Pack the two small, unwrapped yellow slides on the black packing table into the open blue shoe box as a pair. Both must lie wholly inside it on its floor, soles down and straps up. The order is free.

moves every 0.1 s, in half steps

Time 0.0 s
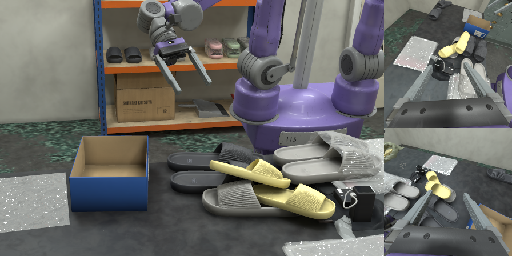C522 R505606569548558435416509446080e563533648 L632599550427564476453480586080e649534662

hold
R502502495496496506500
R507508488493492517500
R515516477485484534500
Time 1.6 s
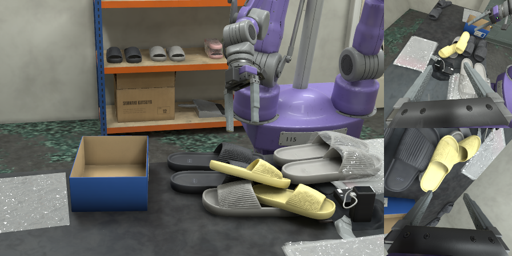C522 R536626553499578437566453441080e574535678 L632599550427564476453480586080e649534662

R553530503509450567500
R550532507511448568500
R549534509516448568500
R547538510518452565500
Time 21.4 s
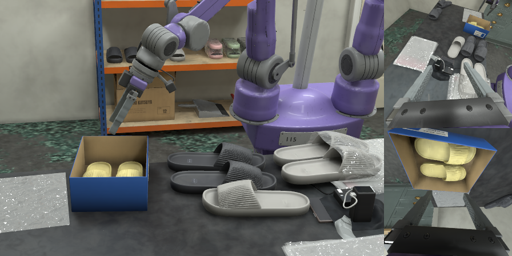C522 R453630562451586488512493401080e551536636 L632599550427564476453480586080e649534662

hold
hold
hold
hold
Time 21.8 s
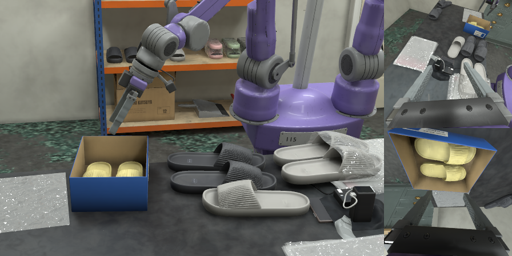C522 R453630562451586488512494401080e551536636 L632599550427564476453480586080e649534662

hold
hold
hold
hold
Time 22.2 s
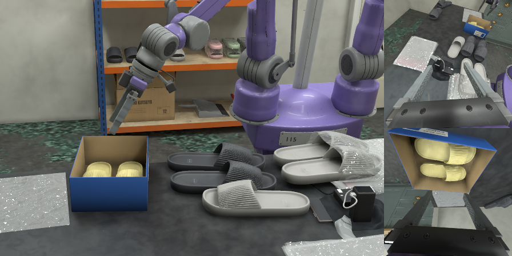C522 R453630562451586488512494401080e551536636 L632599550427564476453480586080e649534662

done
